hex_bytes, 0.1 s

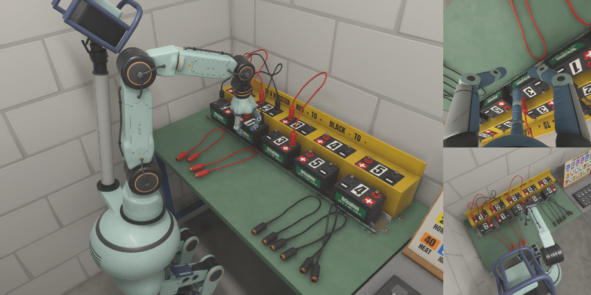R 47 734 1082, 3 100 7, 50 -7 87, 43, tips 0 -30 147, 26 15 147, -25 15 146. Base. Camera 949, -3 61 80, 100 5 0

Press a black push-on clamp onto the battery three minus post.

82F7628CD8DF7FB8D9B22800800800800800800800800800800800800
